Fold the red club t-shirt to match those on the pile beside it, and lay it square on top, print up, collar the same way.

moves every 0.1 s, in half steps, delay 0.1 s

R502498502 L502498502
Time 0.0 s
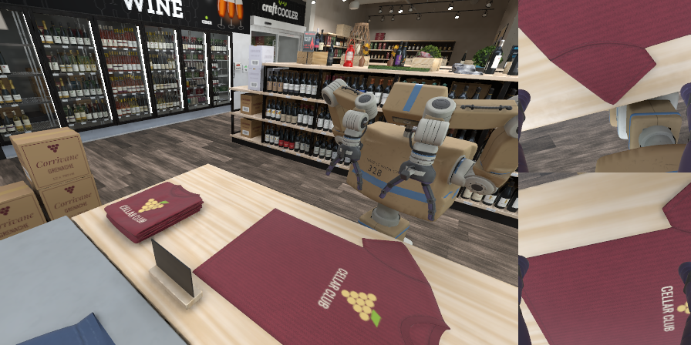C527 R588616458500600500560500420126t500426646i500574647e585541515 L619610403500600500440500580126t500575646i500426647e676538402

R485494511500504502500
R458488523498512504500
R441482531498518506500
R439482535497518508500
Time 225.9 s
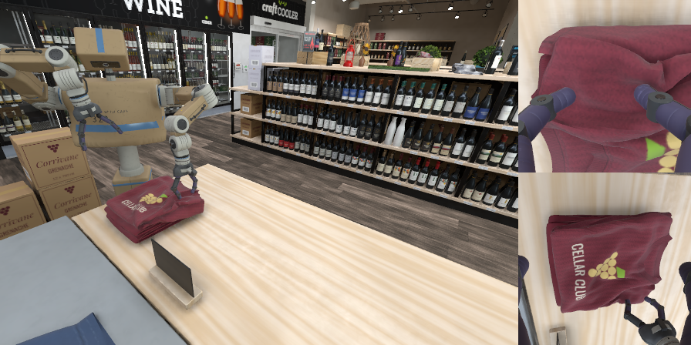C527 R345589483515597518561476576126t500426646i500574647e279518476 L427646475500600499437499422050t500534646i500467646e443550520

L521474484
L519474484
L517476483
L511484491
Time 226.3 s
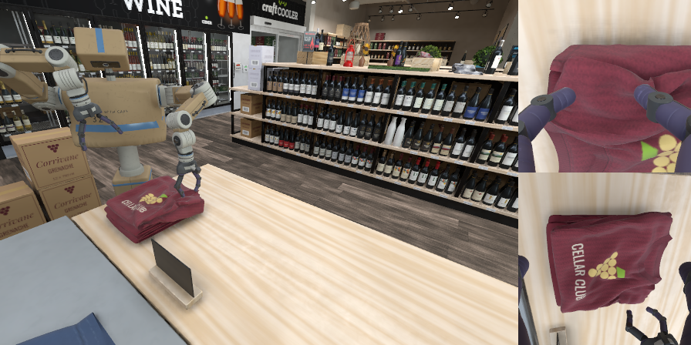C527 R345589483515597518561476576126t500426646i500574647e279518476 L432641471500600499437499422050t500534646i500467646e442547520

hold
hold
L498496502
Lt500506500i500494500
L498500498t500518500i500482500
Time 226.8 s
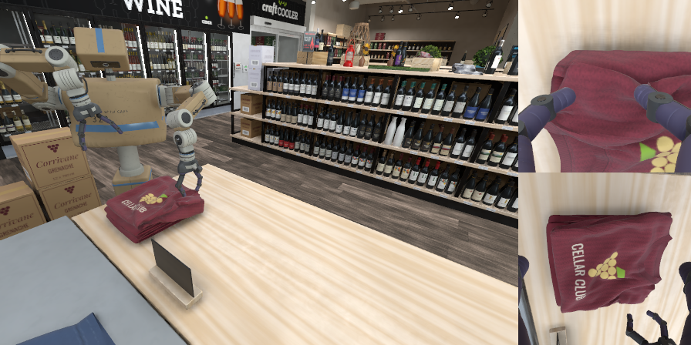C527 R345589483515597518561476576126t500426646i500574647e279518476 L432640470500600499437499422051t500534646i500467646e441547519

L497506494t500522500i500478500
L497508492
L499506490
L499506492
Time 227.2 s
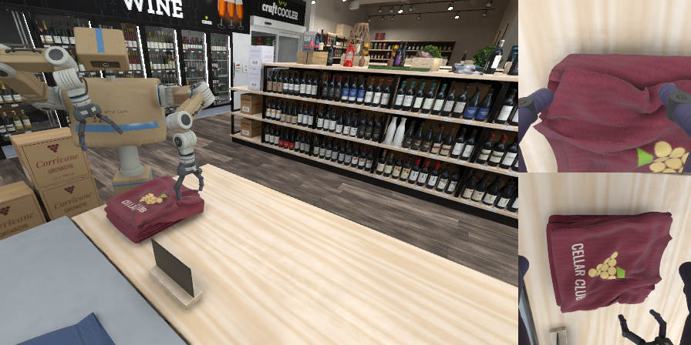C527 R345589483515597518561476576126t500426646i500574647e279518476 L432642468500600499437500422095t500556646i500445647e439549518

L497508492
L497508492500498498500
L497506492
L499506492500500500500
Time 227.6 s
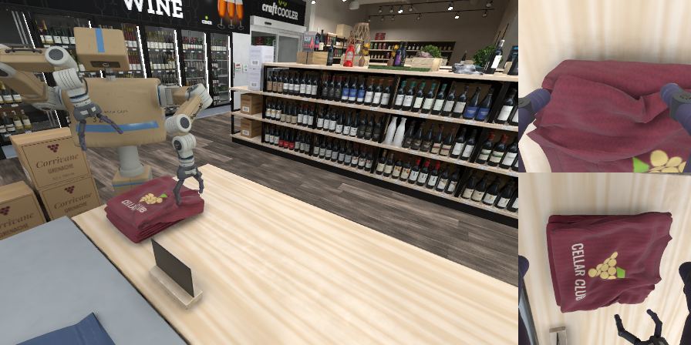C527 R345589483515597518561476576126t500426646i500574647e279518476 L432645466501600500438500422096t500557646i500444646e437551515

L499506490
L499506492
L497506492
L497508492
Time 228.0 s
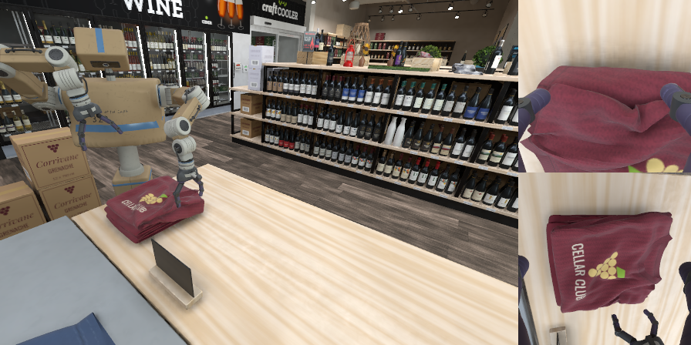C527 R345589483515597518561476576126t500426646i500574647e279518476 L433646463500600500438500422096t500557646i500444646e435552514

L499508492
L499506492
L497506492
L494508496
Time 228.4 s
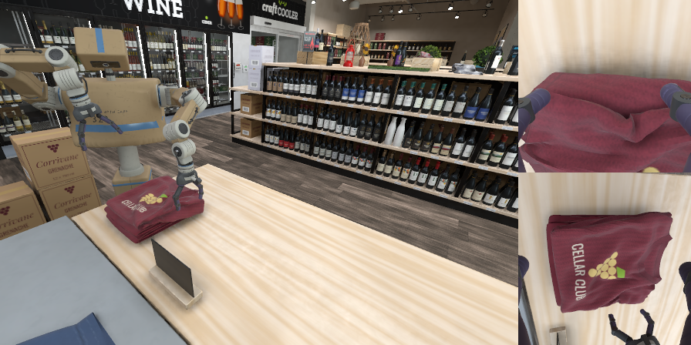C527 R345589483515597518561476576126t500426646i500574647e279518476 L433649461500600500438500422096t500557646i500444646e432554512

L492508503
L487508509
L485510513
L483510515
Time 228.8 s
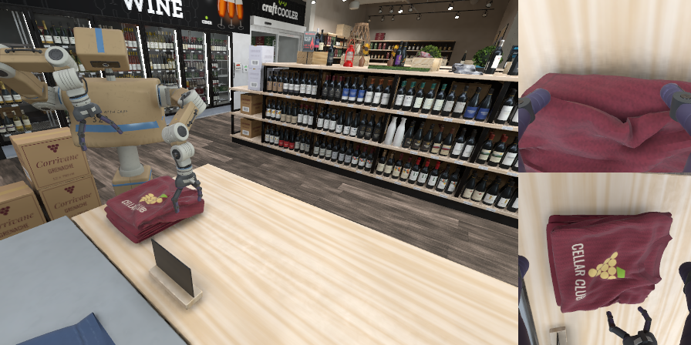C527 R345589483515597518561476576126t500426646i500574647e279518476 L431651461500600500437500422096t500557646i500444646e431556511

L483508515
L485506515e504512500
L485504513e504516500
L485502513e500506502
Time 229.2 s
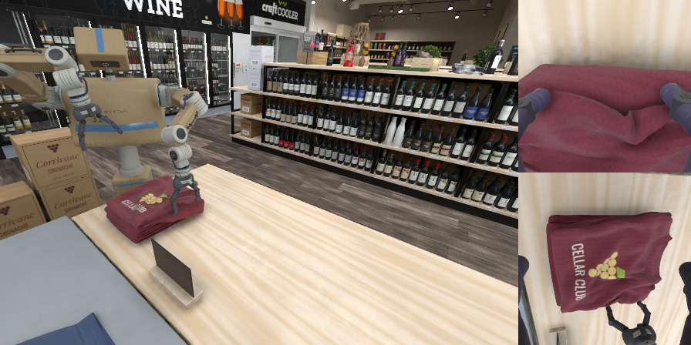C527 R345589483515597518561476576126t500426646i500574647e279518475 L428654464500600500437500422096t500557646i500444646e434558512

L487500513e500500498
L487498513e500500500
L485500513e500504498
L485500513e500504498
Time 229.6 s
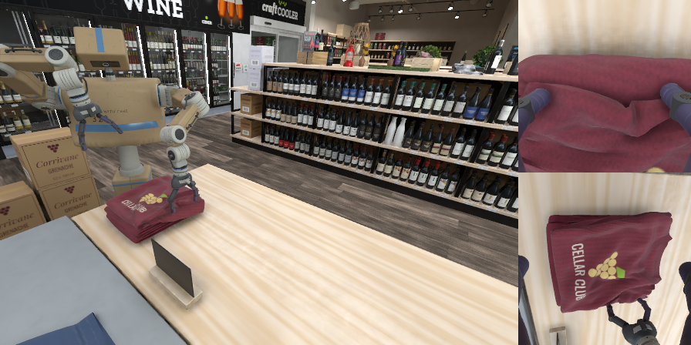C527 R345589483515597518561476576126t500426646i500574647e279518475 L426654466500600500437500422096t500557646i500444646e434558513

L485498513e500504500
L485498513
L485500513
L487498513
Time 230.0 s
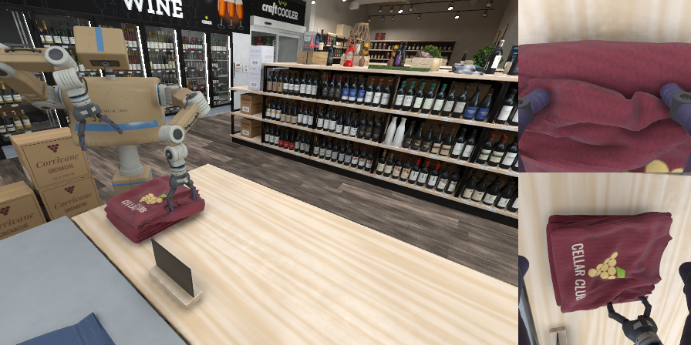C527 R345589483515597518561476576126t500426646i500574647e279518475 L422655468501600500437500422096t500557646i500444646e436558514

L487498513i500500501
L487498511
L487498511
L489496509
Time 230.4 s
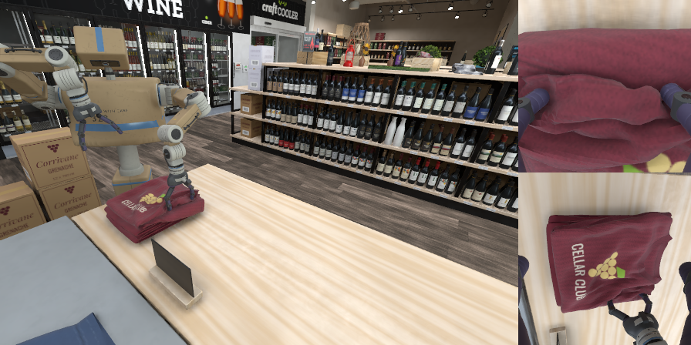C527 R345589483515597518561476576126t500426646i500574647e279518475 L420655470501600500437500422097t500557646i500443647e436558514

hold
Li500501500
L498498502t500497500i500503500
Lt500493501i500509501
Lt500490501i500514501
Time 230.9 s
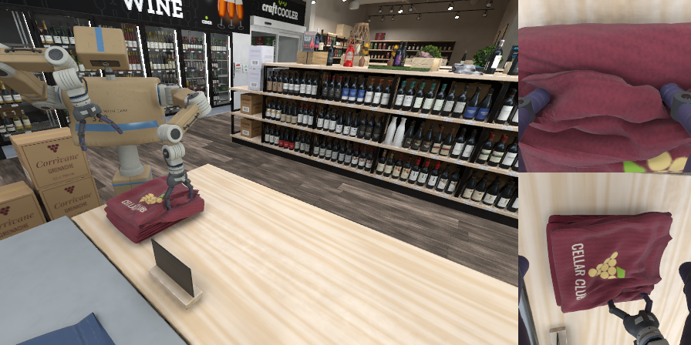C527 R345589483515597518561476576126t500426646i500574647e279518475 L420655470500600500437500422095t500556646i500444647e437557514

hold
Lt500494500i500510500
L494498503t500497499i500505499
L489498507i500503499
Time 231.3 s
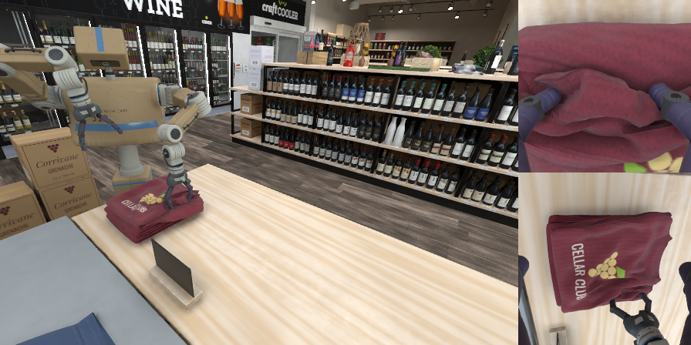C527 R345589483515597518561476576126t500426646i500574647e279518475 L420654471500600500438500422076t500547647i500454648e437557514

L485498511t500498499
L485498513t500498500
L483498515t500498500i500501500
L485498513t500497500i500502500
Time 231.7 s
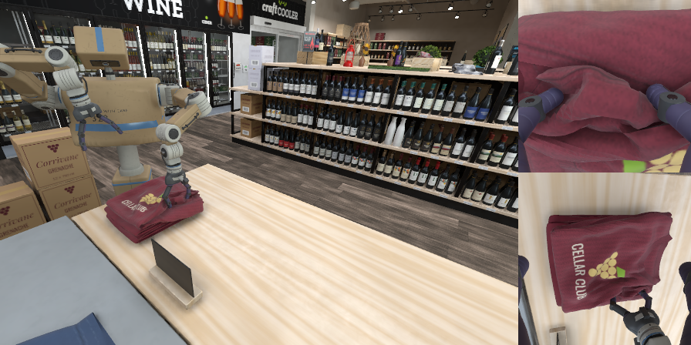C527 R345589483515597518561476576126t500426646i500574647e279518475 L417655473500600500437500422071t500544646i500456647e437557515

L487492511
L491486507
L496480504
L498476504t500499500i500501500
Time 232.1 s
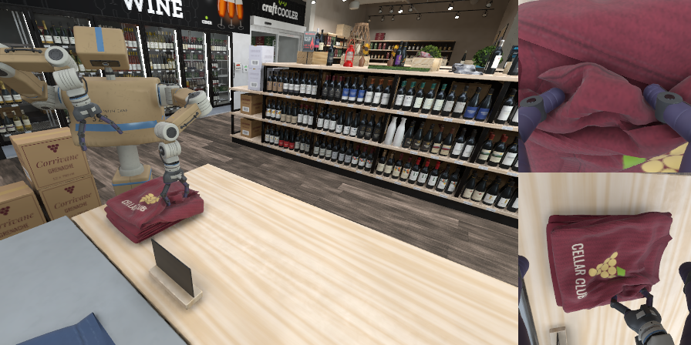C527 R345589483515597518561476576126t500426646i500574647e279518475 L415653474500600500437500422068t500542646i500457647e438556515

L498474502
L498474502
L504476498502500500500t500499500i500501500
L511476493
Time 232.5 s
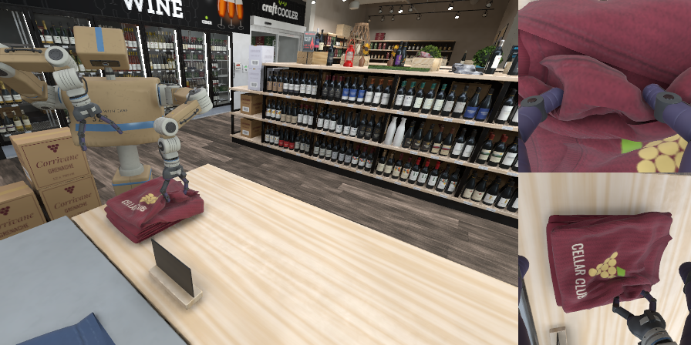C527 R345589483515597518561476576126t500426646i500574647e279518475 L415648474500600500438500422067t500541646i500458647e438554516

L515476489
L517478489
L513484493t500507500i500495500
Lt500516500i500486500
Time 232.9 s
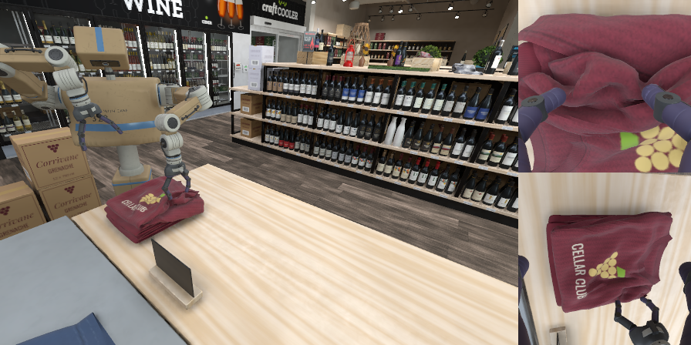C527 R345589483515597518561476576126t500426646i500574647e279518475 L419644471500600500437500422066t500541646i500458647e438551516

L500496502
L498496504
hold
hold
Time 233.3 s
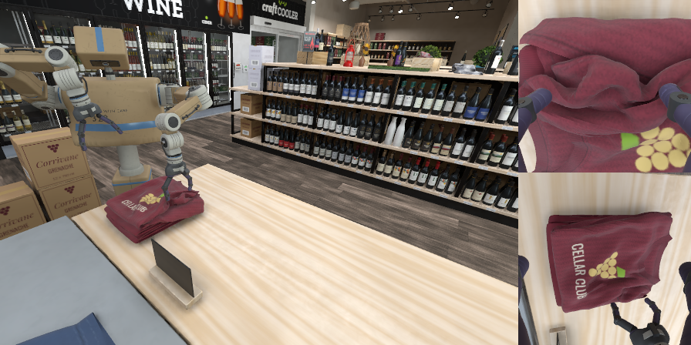C527 R345589483515597518561476576126t500426646i500574647e279518475 L419644471500600501437500422095t500556646i500445647e438551516

Li500499500
L500496500t500489500i500507500
L506498497t500486500i500511500
L513498491t500489500i500511500
L517498489t500495500i500512500
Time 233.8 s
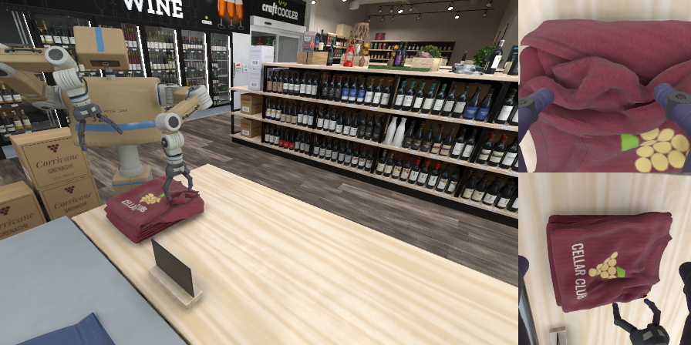C527 R345589483515597518561476576126t500426646i500574647e279518475 L420644471500600501438500422081t500547646i500450647e438551516

L517498489t500498500i500512500
L517500489t500497500i500512500
L517500487t500494500i500505500
L517498487t500489500i500505500
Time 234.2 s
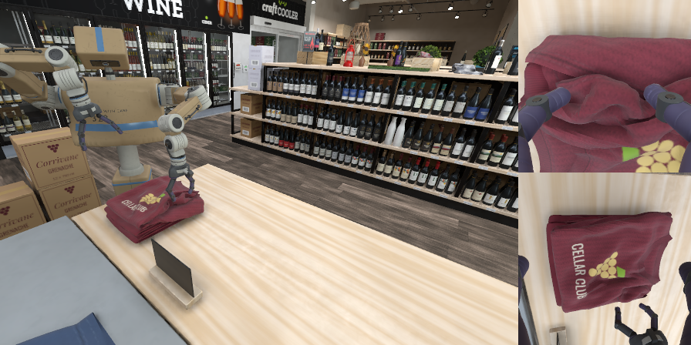C527 R345589483515597518561476576126t500426646i500574647e279518475 L425644467500600501438501422059t500541646i500465647e436552515

L515500489498500500500t500496500i500507499
L511506493t500487497i500523494
L504510498t500495499i500507499
L502514500t500484497i500516496
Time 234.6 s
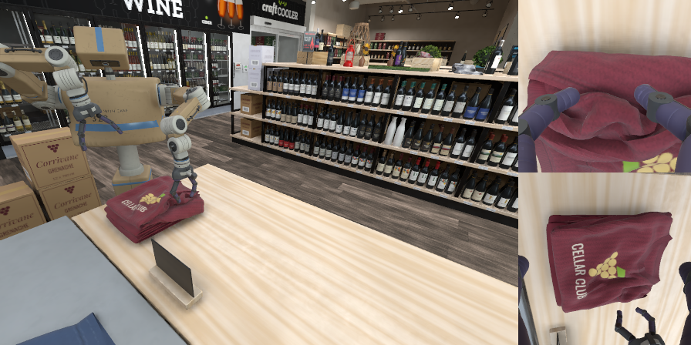C527 R345589483515597518561476576126t500426646i500574647e279518475 L428645465500600500437500422041t500532646i500475645e436553514

L500518500t500503502i500489503
L498518500
L498514500
L500506502t500503500
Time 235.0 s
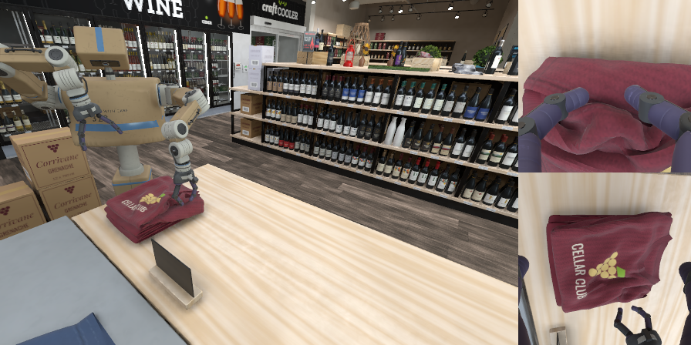C527 R345589483515597518561476576126t500426646i500574647e279518475 L429650464500600500437500422039t500529646i500473646e434556513

L500500504
hold
hold
L496498502
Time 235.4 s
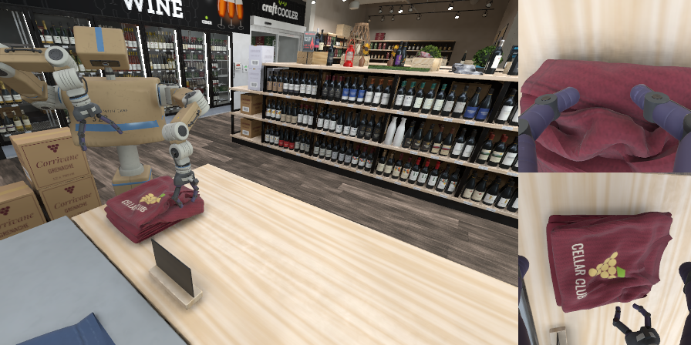C527 R345589483515597518561476576126t500426646i500574647e279518475 L429651464500600500437500422044t500531646i500470647e435556513

L496502504
L494504505
L494506505
L492506505
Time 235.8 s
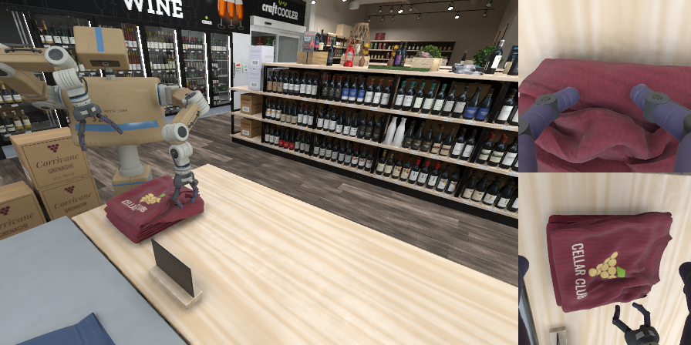C527 R345589483515597518561476576126t500426646i500574647e279518475 L428652465500600500437500422044t500531646i500470647e435557513

L492506505
L491506507
L493506507
L494504505
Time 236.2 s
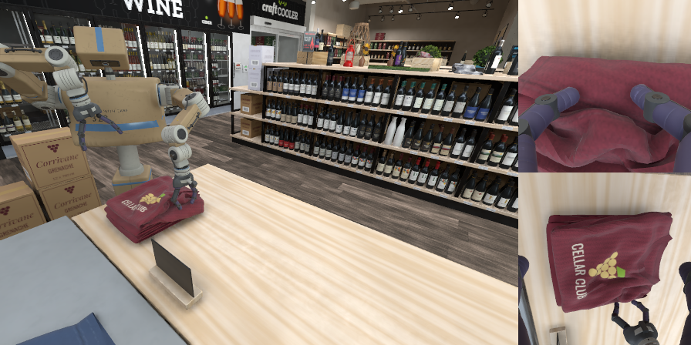C527 R345589483515597518561476576126t500426646i500574647e279518475 L427654466500600500437500422044t500531646i500470647e435558513

L494502505
L494502505
L496502506
L498496502i500499500
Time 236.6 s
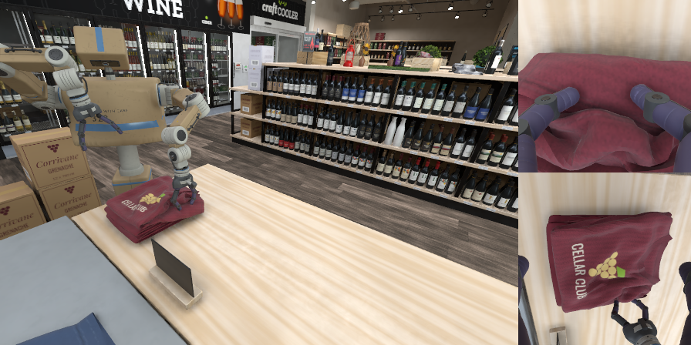C527 R345589483515597518561476576126t500426646i500574647e279518475 L427655466500600500438500422044t500531646i500470647e435559513

hold
hold
L498498504
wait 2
Lt500501501
L496496504
L493496507
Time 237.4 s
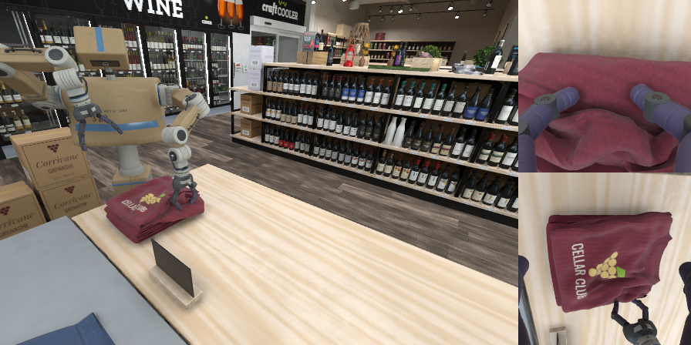C527 R345589483515597518561476576126t500426646i500574647e279518475 L427655466500600500438500422044t500531646i500470647e435559513

L491498509
L491498511i500499500
L491498511
L491498511t500500499
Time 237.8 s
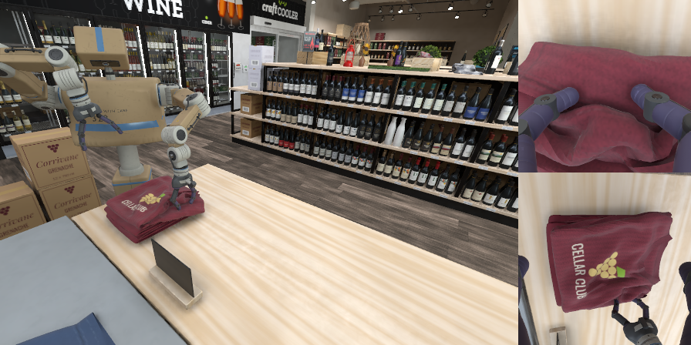C527 R345589483515597518561476576126t500426646i500574647e279518475 L426655467500600500438500422045t500531647i500470647e436558514

L491500511
L491500511
L491498509
L489498509
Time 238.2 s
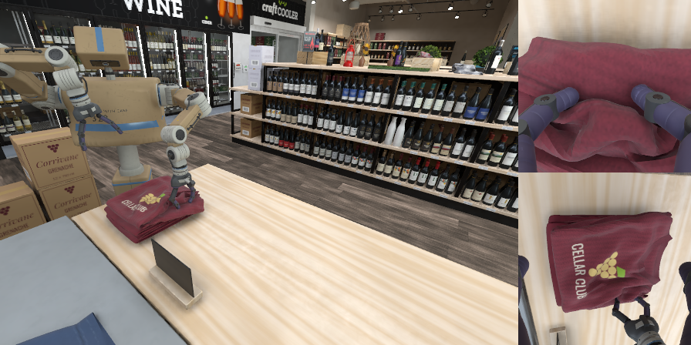C527 R345589483515597518561476576126t500426646i500574647e279518475 L424655469500600500438500422045t500531646i500470646e437558515

L489498509
L489498511
L489498511
L491498509
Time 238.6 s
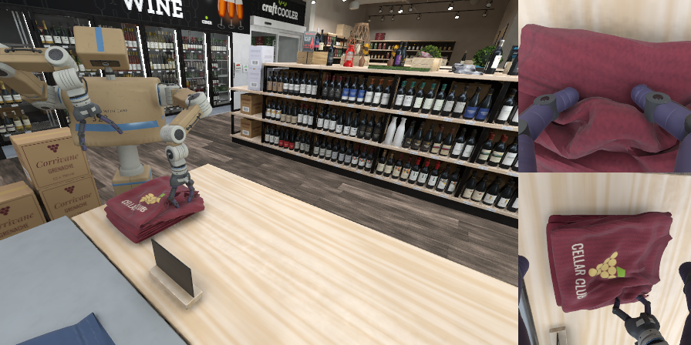C527 R345589483515597518561476576126t500426646i500574647e279518475 L422655470500600500437500422045t500531646i500470646e438558515

L491498509t500500501
L491498509
L491498509
Li500498501
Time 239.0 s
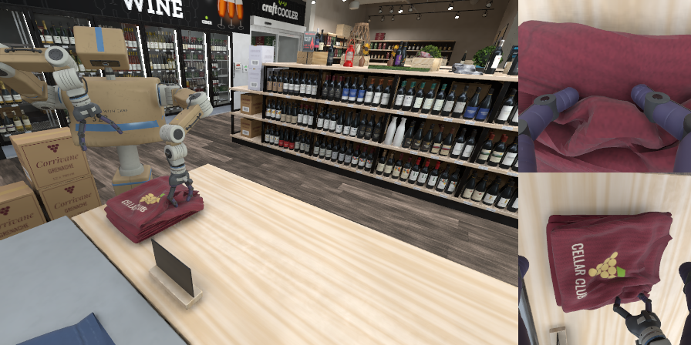C527 R345589483515597518561476576126t500426646i500574647e279518475 L421655472500600500438500422045t500531646i500470646e438558516

hold
hold
L498500504500500498500
hold
hold
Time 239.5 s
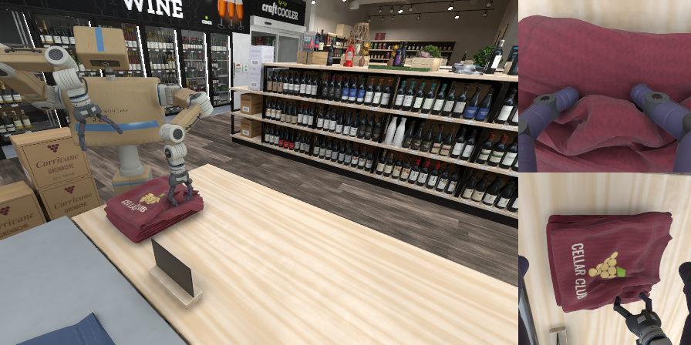C527 R345589483515597518561476576126t500426646i500574647e279518475 L421655472501600500438500422045t500531646i500469647e438558516

L496502504t500500499
L493502507
L491500511
L489500511
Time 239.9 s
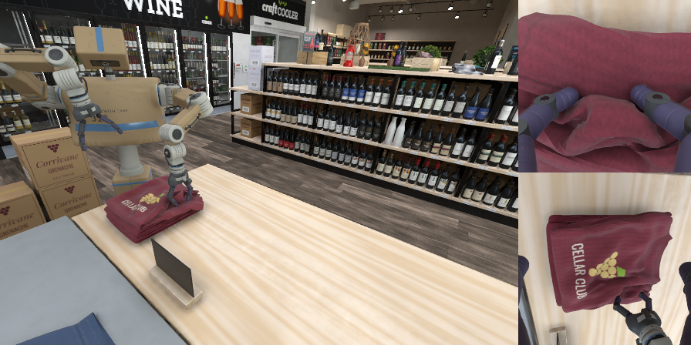C527 R345589483515597518561476576126t500426646i500574647e279518475 L420655472501600500438500422045t500531646i500469647e438558516

L489500511i500499500
L487500511
L487500511
L487500511t500500501i500499501
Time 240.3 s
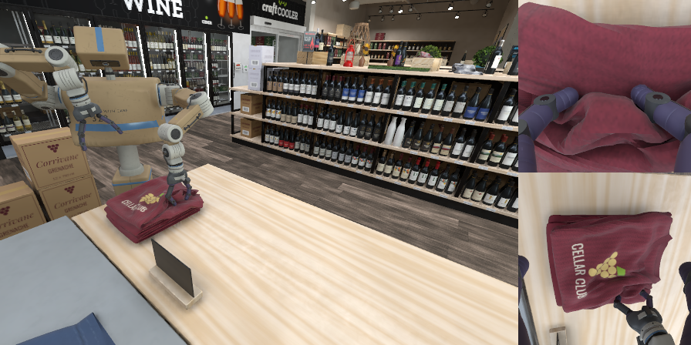C527 R345589483515597518561476576126t500426646i500574647e279518475 L419655474501600500438500422045t500531645i500469646e439558516

L489500513
L489500513
L489502511
L489502511
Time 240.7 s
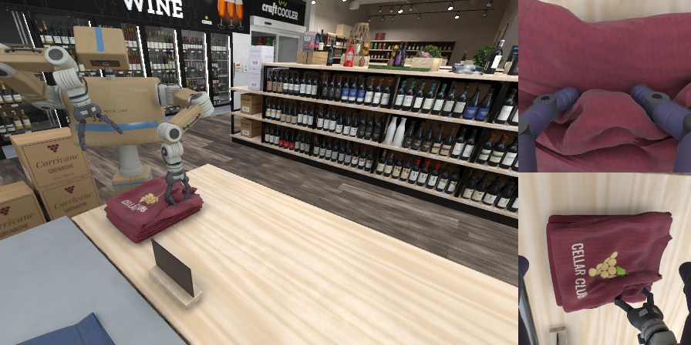C527 R345589483515597518561476576126t500426646i500574647e279518475 L417655476501600500438500422045t500531646i500470647e439558516

L487502513
L487502513
L489502513i500499500
L491502511
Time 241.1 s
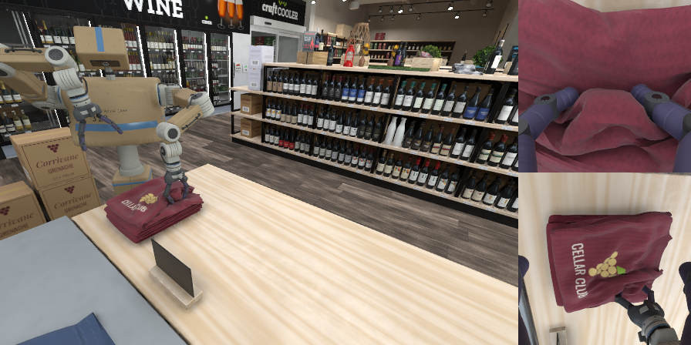C527 R345589483515597518561476576126t500426646i500574647e279518475 L415655477501600500438500422045t500531646i500470647e440558517

hold
hold
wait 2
L496496504
L496492504502502502500
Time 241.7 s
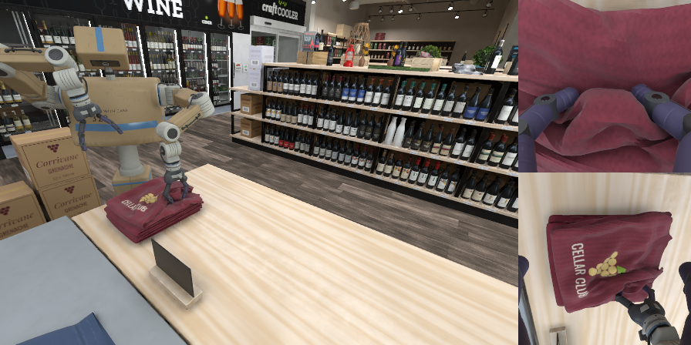C527 R345589483515597518561476576126t500426646i500574647e279518475 L414655478501600500438500422044t500531646i500470646e440558517

L498488502
L500484500
L502478498
L504472496i500501500
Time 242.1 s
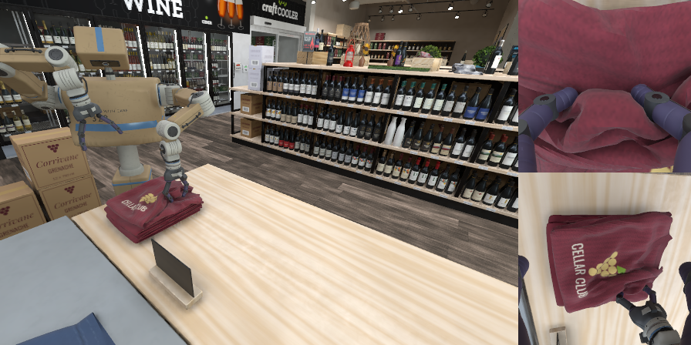C527 R345589483515597518561476576126t500426646i500574647e279518475 L415653478500600500437500422045t500531646i500469647e440557517

L506470497
L506468495
L510468495
L514468495
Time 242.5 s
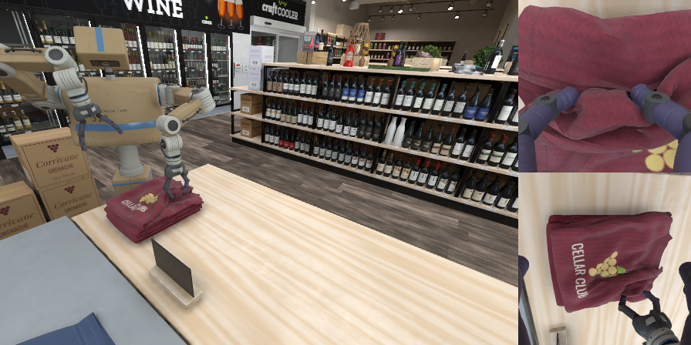C527 R345589483515597518561476576126t500426646i500574647e279518475 L416647477500600500437500422045t500531646i500470647e441554518

L518468495
L520466496
L522466496
L522464496
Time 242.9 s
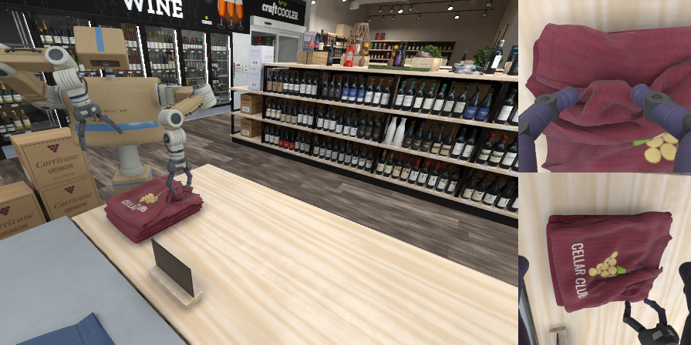C527 R345589483515597518561476576126t500426646i500574647e279518475 L421640475500600500437500422045t500531646i500470647e442550519

L520464496e496474502
L518468497e494470502
L510478499e494480500
Le492492495
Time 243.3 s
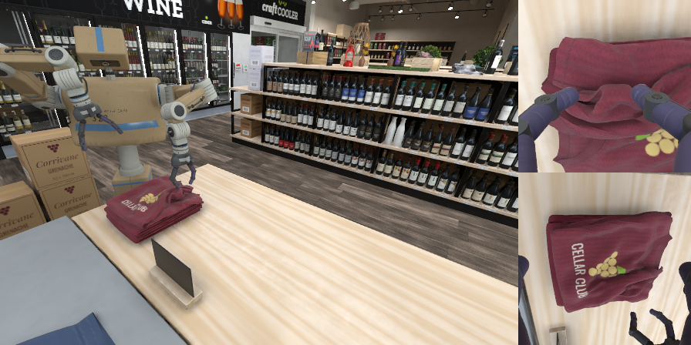C527 R345589483515597518561476576126t500426646i500574647e279518475 L426634474500600500437500422045t500531646i500470647e443544521

hold
L498498502
L498498504500498500500t500494500i500505500
L495498508500486500500
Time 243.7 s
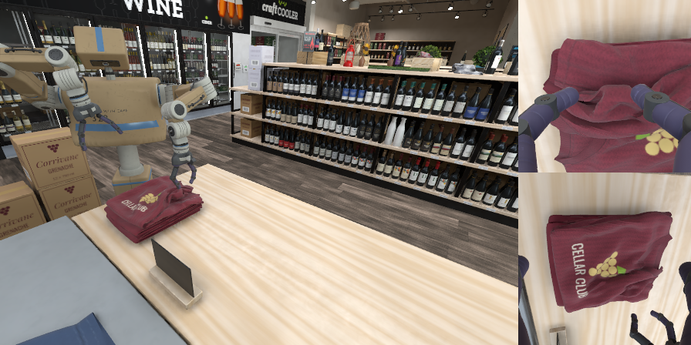C527 R345589483515597518561476576126t500426646i500574647e279518475 L426633474500600500437500422044t500531646i500470647e442543521

L493498509500472500500t500495500i500505500
L493498511500464500500t500493498i500510498
L493500513500464500500t500498500i500501500
L491498513500466500500t500501500i500499500e500500500
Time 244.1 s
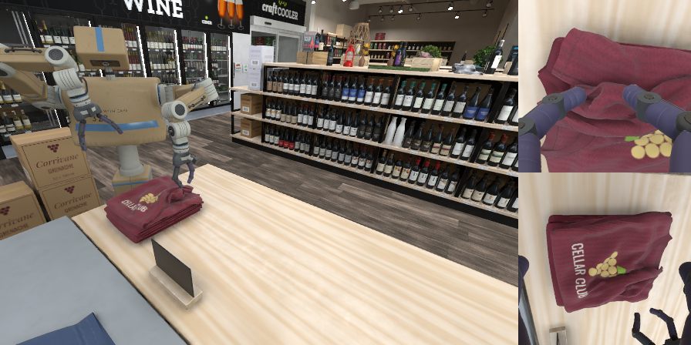C527 R345589483515597518561476576126t500426646i500574647e279518475 L425634476499600500454500411027t500522645i500478646e444544522

L491498513500466500500i500497501e498494500
L493498511500466500500e498496500
L493498511500466500500
L493498513500464500500
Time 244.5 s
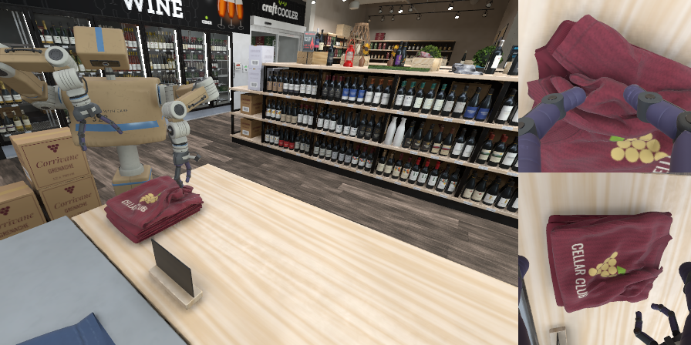C527 R345589483515597518561476576126t500426646i500574647e279518475 L424634478499600500479500402032t500525646i500476647e444543523

L493498513500466498500
L491500511500466500500
L491500511500466500500e500498500
L493498513502464500500e498492500
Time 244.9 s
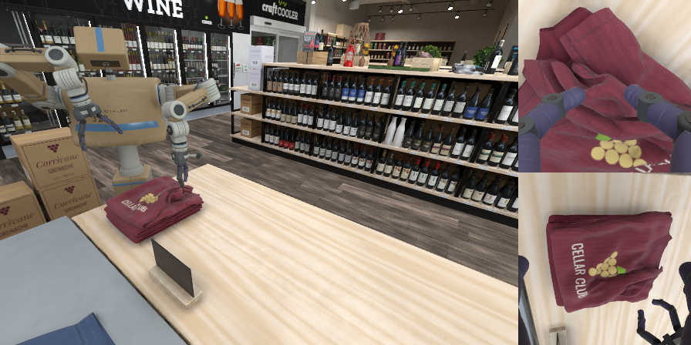C527 R345589483515597518561476576126t500426646i500574647e279518475 L423635480500600500508500400032t500525646i500476647e446544524

L493496513500466500500e498496500
L493498511500466500500e500502500
L491498511500466500500
L491498511500466500500
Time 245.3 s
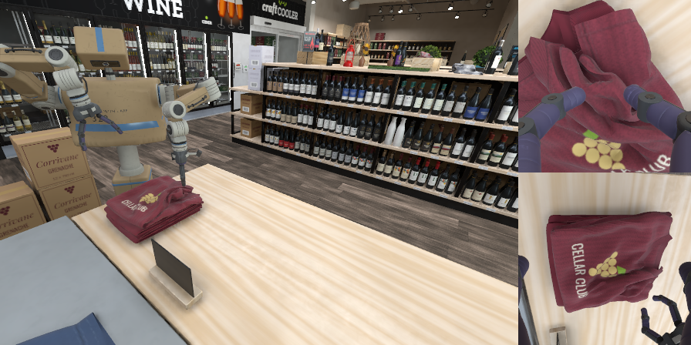C527 R345589483515597518561476576126t500426646i500574647e279518475 L422635482500600500531500405032t500525646i500476647e446543525

L493500513500466500500
L493500513500466500500e496496498
L493498511500466500500e494488498
L493498511500464500500
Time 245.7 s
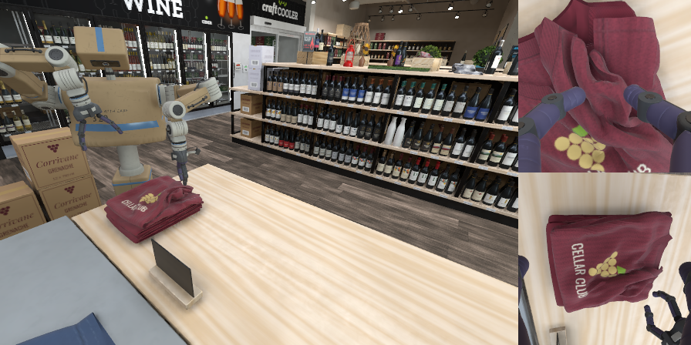C527 R345589483515597518561476576126t500426646i500574647e279518475 L421635485500600500554500416032t500525646i500476647e447544526

L491498513500464500500
L493498513500466500500
L493498511500468500500
L493498507500480500500
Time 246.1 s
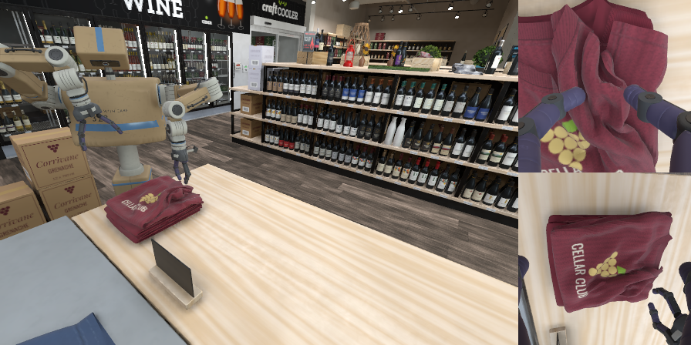C527 R345589483515597518561476576126t500426646i500574647e279518475 L420635487500600500574500433032t500525646i500476647e448543527

hold
hold
hold
L501504508
L505512514
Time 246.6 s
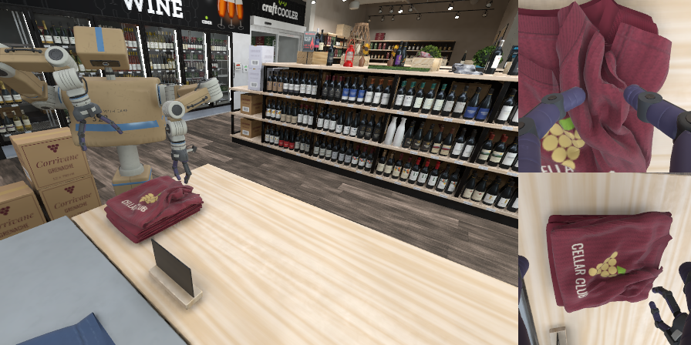C527 R345589483515597518561476576126t500426646i500574647e279518475 L419635487500600500578500438032t500525646i500476647e448544527

L505516518502500500500
L505516518
L505516516500502498500
L505514514
